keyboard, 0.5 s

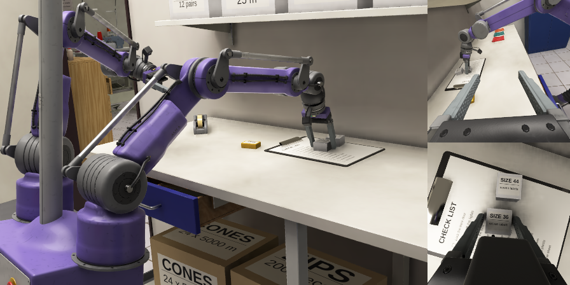R 324 441 1613, 23 91 34, 82 0 -57, 61. L -123 235 1650, 73 31 -61, -67 14 -73, 80. Camera 1324, -2 25 97, 100 7 0

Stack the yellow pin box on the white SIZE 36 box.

R> a6 r17 s3 z11
